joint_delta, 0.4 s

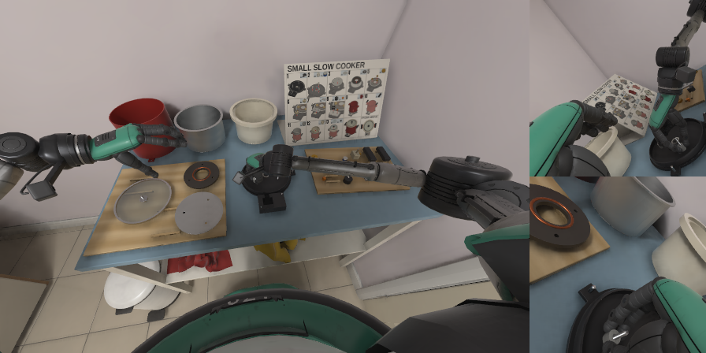R joints 59 41 -81 110 28 -61 59, 476 -45 26, 5 2 -100, 94 34 5, 6, tips 16 36 124, 24 57 125, 7 58 125, -10 42 56, -22 41 51. L joints 14 59 -10 109 122 -55 -63, 445 178 192, 20 -55 -81, -27 76 -59, 96, tips 15 12 123, 21 -106 124, 4 -106 125, -13 -107 122, -28 -104 102. Torso joints 315. Base. Head -9 48. Camera 102 -12 514, 61 -10 -79, -16 -99 1

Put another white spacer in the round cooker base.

R511500487499503503508507t500496500i500504500m500504500r500500501l500500500 L501500500500500500500500
